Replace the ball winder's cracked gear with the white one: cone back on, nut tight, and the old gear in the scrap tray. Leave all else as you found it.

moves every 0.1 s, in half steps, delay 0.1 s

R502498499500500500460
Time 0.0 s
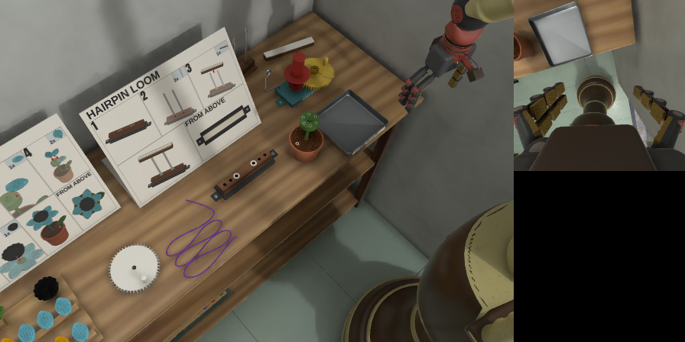C561 R612734436500600501588500547132e638589367

R490496508500500500460
R471494524500500500460
R452494543498498500500
R436496558
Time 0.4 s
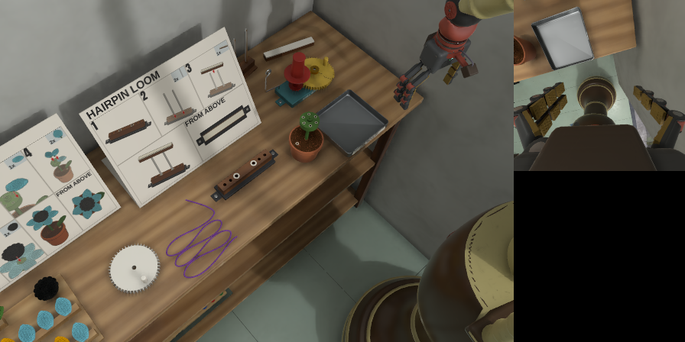C561 R608733440500600500588500547132e636590369

R428494564500498500460
R426492564501498502460
R428490562501498502460
R428490564501498502460
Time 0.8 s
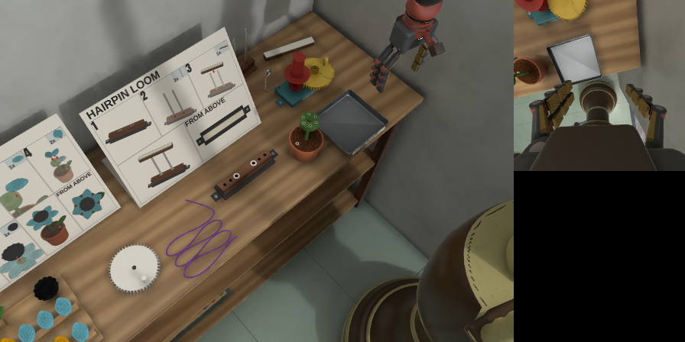C561 R592733454500600499587500549104e628596379

R428494564502498500461
R427494566
R428494564
R430492563501498502500
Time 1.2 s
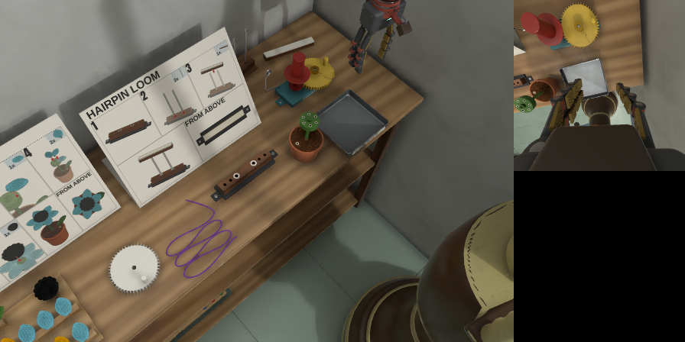C561 R576732468501600499587499549067e619604389

R444492552
R460494537
R476494521
hold
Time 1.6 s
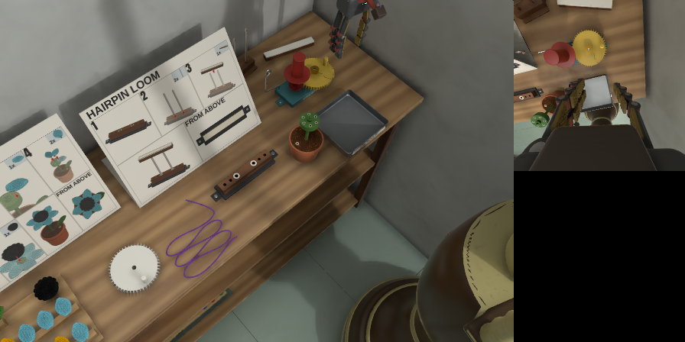C561 R565731479501600499587500550060e612613396

hold
hold
hold
hold
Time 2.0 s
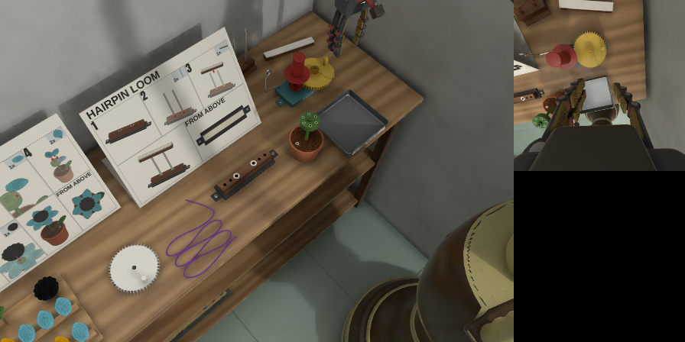C561 R564731479500600500587500550060e612613397

hold
R504494499
hold
hold
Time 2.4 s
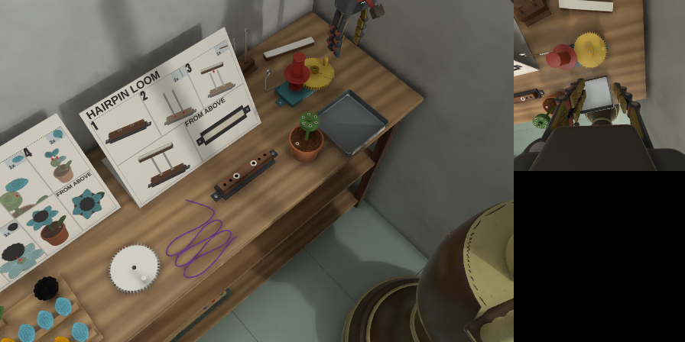C561 R564731479500600500587500550060e612613397

hold
hold
B503504500
B509515500
R500498500 B516528500
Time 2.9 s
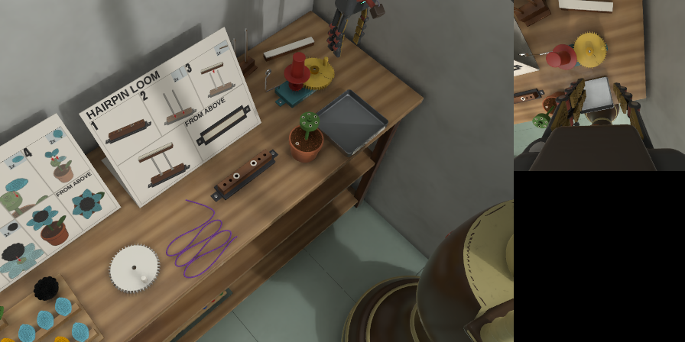C561 R564731479500600500587500550060e609614397

B522538501
B526542501
B525541501
B521534500
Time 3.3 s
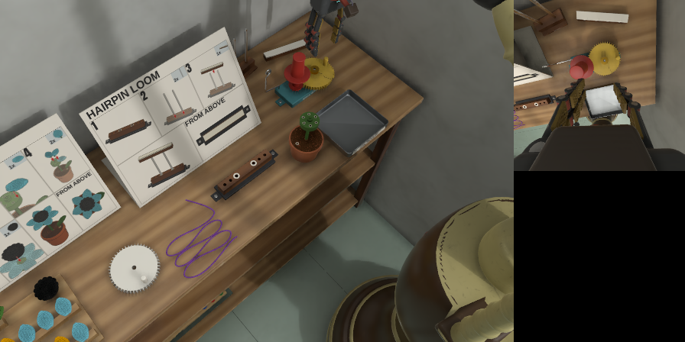C561 R543731480500600500586500550060e589614398

B514523500
hold
hold
hold
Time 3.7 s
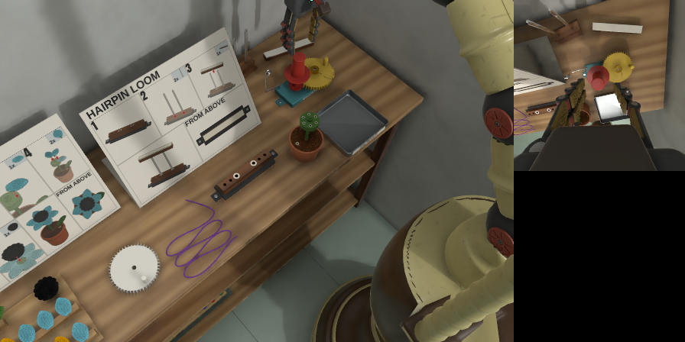C561 R534731480501600500586500550060e583613398

hold
hold
R491520494
R493538488
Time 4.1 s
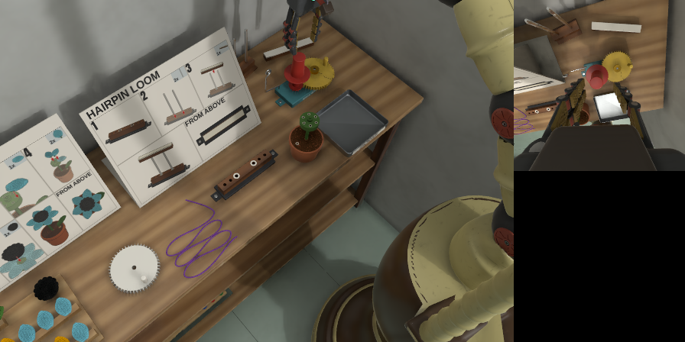C561 R535731480500600500586500550060e582613398

R497556489
R499560496
R502552499
R502536499
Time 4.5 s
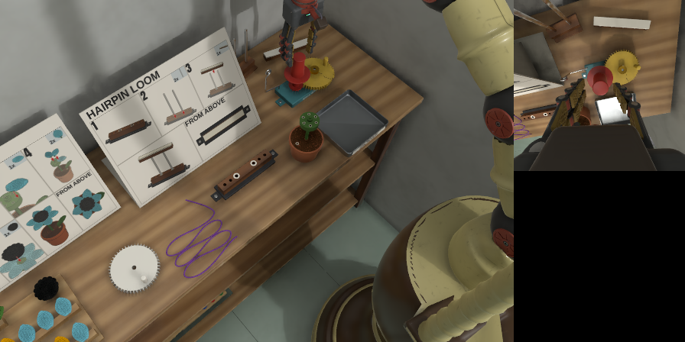C561 R533744479500600500586500550060e579620401

R502516499
hold
hold
R504496499500500500464
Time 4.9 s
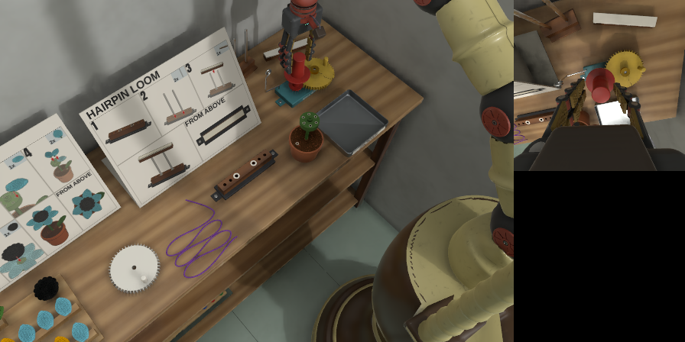C561 R533748479500600500586500550060e579620402

hold
hold
hold
R502496499
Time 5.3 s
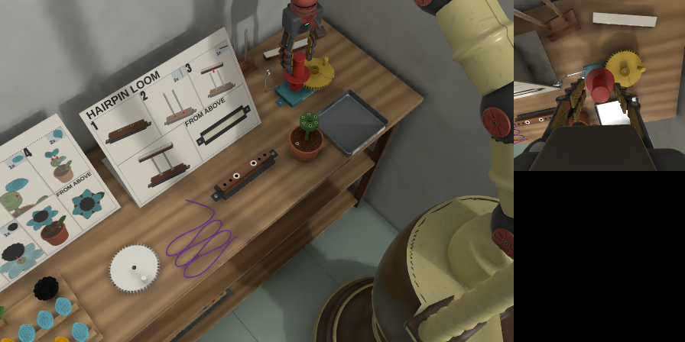C561 R533748479500600500586500550060e579621402

hold
hold
hold
hold
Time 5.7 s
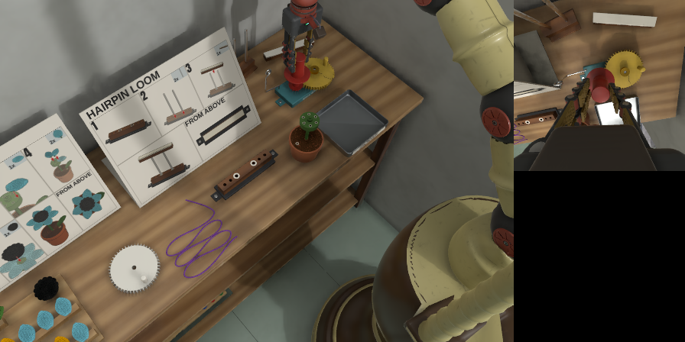C561 R533748479500600500586500550034e579621402

hold
hold
hold
hold
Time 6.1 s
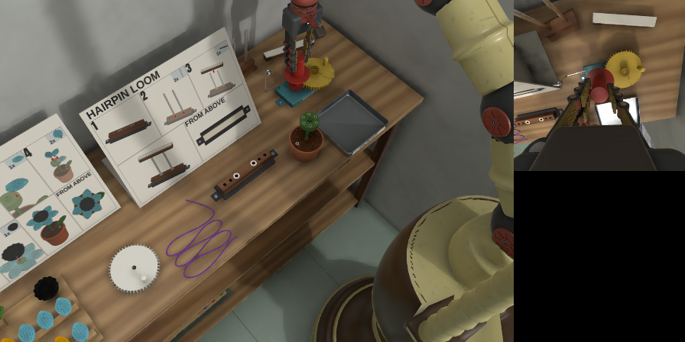C561 R533748479500600500586500550033e579621402

hold
R502476499
R502452499
R502432499
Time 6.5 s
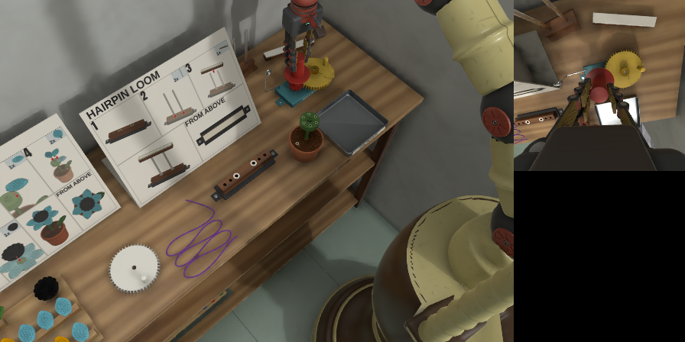C561 R533745479500600500586500550033e580618401

R502432499
R502444499
R502456500
R502476500
